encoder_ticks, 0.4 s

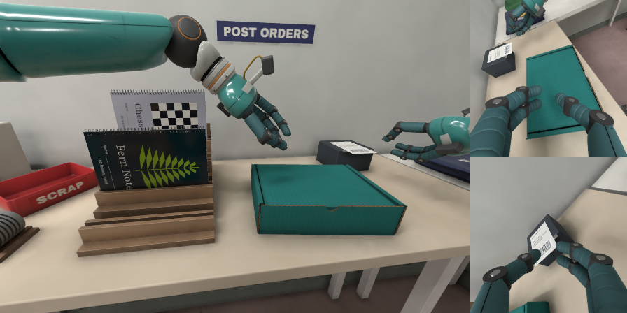R joints 36 61 -21 86 58 -26 144, 668 -391 916, 88 22 -42, -14 -73 -67, 22, tips 0 -20 146, 12 19 147, -12 19 147. L joints 81 37 -57 80 98 -55 34, 554 -71 958, 9 -72 -69, -95 15 -28, 19, tips 0 18 145, 12 -18 146, -12 -17 146. Torso joints 465. Base. Camera 200 4 1053, 93 4 -36, 4 -100 0
2458,2747,1805,3022,2711,1757,3684,22,0,-20,146,12,19,147,-12,19,147,2966,2467,1398,2962,3161,1423,2434,19,0,18,145,12,-18,146,-12,-17,146,465,0,0,2048

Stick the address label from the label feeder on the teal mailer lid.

2466,2736,1795,3004,2716,1765,3670,22,0,-21,146,12,19,146,-12,19,147,2966,2467,1398,2962,3162,1423,2433,21,0,20,146,12,-19,147,-12,-18,147,465,0,0,2048
